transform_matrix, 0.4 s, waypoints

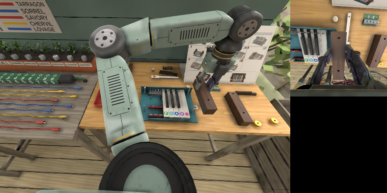R 593 -241 128, 1 0 -100, 5 -100 0, 39. Base. Camera 232 3 495, 62 2 -78, 4 -100 0
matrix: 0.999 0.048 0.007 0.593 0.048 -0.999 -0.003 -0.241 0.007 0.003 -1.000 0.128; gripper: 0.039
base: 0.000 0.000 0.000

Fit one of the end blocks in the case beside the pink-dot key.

matrix: 1.000 0.010 0.006 0.594 0.010 -1.000 0.004 -0.209 0.006 -0.004 -1.000 0.124; gripper: 0.000
